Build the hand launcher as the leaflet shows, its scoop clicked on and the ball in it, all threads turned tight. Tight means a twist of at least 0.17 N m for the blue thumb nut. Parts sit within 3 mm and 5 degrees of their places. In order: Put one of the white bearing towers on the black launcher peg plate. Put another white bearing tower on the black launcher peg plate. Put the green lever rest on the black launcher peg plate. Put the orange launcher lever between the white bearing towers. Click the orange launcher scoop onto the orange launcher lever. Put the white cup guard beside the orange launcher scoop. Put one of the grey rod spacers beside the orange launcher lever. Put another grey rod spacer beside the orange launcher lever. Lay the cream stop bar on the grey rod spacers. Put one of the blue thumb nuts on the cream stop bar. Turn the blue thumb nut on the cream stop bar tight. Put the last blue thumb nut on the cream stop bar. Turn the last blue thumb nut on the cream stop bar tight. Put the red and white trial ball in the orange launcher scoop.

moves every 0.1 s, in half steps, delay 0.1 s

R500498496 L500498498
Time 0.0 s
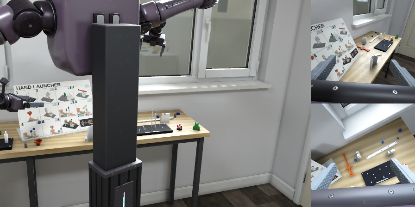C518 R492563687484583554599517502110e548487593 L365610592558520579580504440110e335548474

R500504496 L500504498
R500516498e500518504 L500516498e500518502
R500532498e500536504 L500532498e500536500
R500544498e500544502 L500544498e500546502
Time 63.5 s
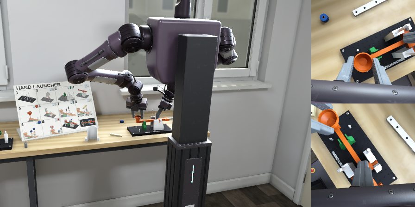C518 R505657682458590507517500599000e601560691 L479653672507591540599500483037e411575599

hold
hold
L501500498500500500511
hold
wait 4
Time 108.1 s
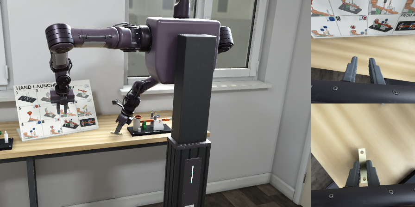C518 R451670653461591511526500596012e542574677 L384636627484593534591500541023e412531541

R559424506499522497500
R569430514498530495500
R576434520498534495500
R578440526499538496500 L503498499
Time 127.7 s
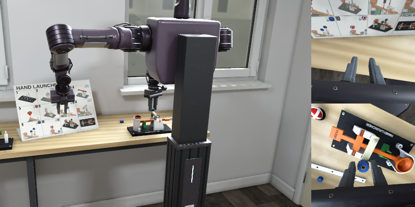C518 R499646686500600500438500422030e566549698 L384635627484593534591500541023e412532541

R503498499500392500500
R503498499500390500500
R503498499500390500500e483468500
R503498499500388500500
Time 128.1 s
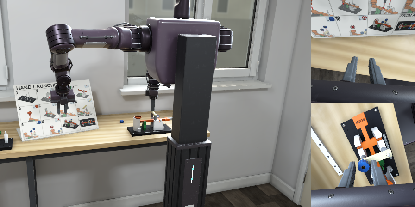C518 R499646686500600500514500401030e564543698 L384635627484593534591500541023e412532541

R501498498500388500500e475462498
R503500497498390499500
R503498499500390500500
R503498499499390502500
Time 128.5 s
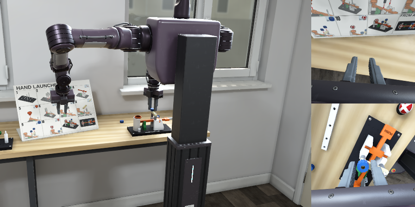C518 R499646686501600500585499447030e559535698 L384636627484593534591500541023e412532541

R503498499499390502500e472466490
R503498499500390500500 Le496500505
R503498499500390500500e483478494
R503498499500390500500e492494497
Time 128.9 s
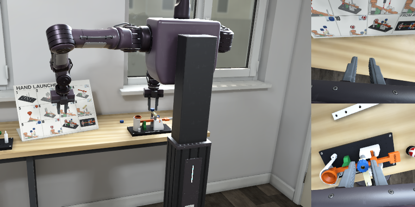C518 R499646686500600500596499529030e554527696 L384635627484593534591500541023e412532541

R504500499500390500500e494498498
R503500499500388500500e496500499
R503498499499388502500e498502499
R503498499500390500500e498504499
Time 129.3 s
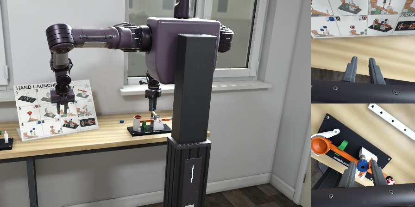C518 R499646686500600500550500587030e554526696 L384635627484593534591500541023e412532541

R502498501500390500500e496502499
R501500498498388499500e498504499
R503498499500388500500e500504500 Le494494504
R503498499500390500500e494496498
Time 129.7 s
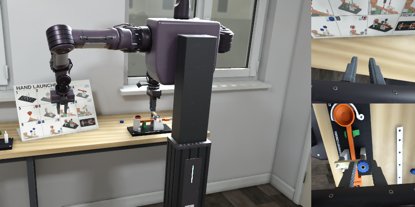C518 R499646686501600500457500590030e554526696 L384636627484593534591500541023e412532541

R503500499500390500500e494498498
R503500499500388500470
R503498499498390499500
R503498499498398499500
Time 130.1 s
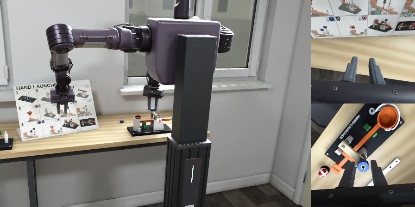C518 R499646686500600500404500526030e552524695 L384635627484593534591500541023e412532541

R503498499499436502500
R503500499499486502500
R503500499500546500500
R503500499500592500500
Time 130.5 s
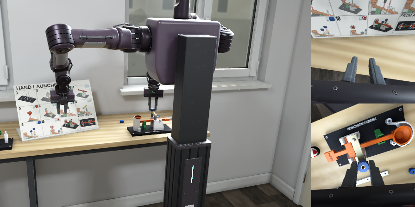C518 R499646686500600500400500495023e549520693 L384635627484593534591500541023e412532541

R503500499500608500500
R503500499500612500500
R503500499500612500500
R503500499500610500500
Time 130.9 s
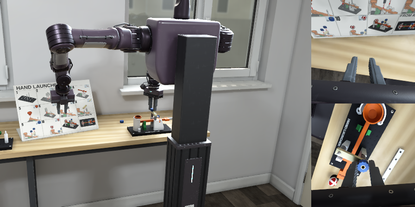C518 R499646686500600500429500570023e555527696 L384635627484593534591500541023e412532541

R503500499500610500500
R503500499500610500500
R503500499500610500500
R503500499500610500500
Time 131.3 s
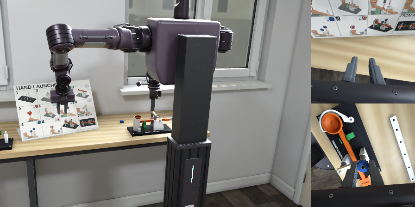C518 R499646686500600500506500600023e560536698 L384635627484593534591500541023e412532541

R503500499500612500500
R503500499500612500500
R503500499500610500500
R503500499500610500500e506526496
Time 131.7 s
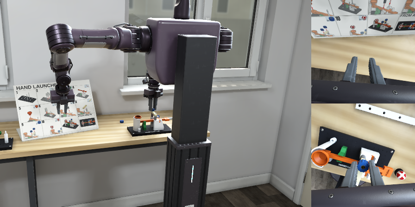C518 R499646686500600500580500560023e565544698 L384635627484593534591500541023e412532541

R503500499500612500500
R503500499500612500500e501520496
R503500499500610500500e496508499
R503500499500610500500e496504499
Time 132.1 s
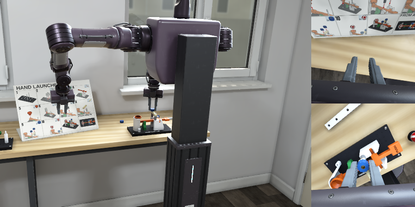C518 R499646686500600500599500489023e567549698 L384636627484593534591500541023e412531541

R503500499500612500500e496502499
R503500499500612500500e496504499
R503500499500610500500e496504499
R503500499500610500500e494496500
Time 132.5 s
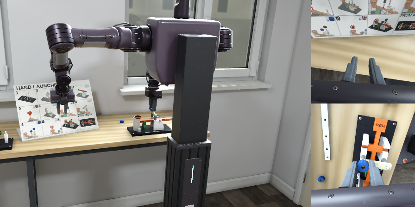C518 R499646686500600500548500412023e567550697 L384636627484593534591500541023e412531541

R503500499500610500500e494498500
R503500499500610500500e498502499
R503500499500612500500e496504499
R503500499500604500500
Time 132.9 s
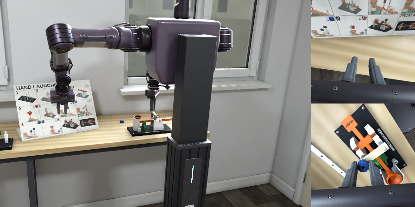C518 R499646686500600500465500406023e567550698 L384635627484593534591500541023e412531541

R503500499500562500500
R503500499500520500500
R503500499500504500500
hold
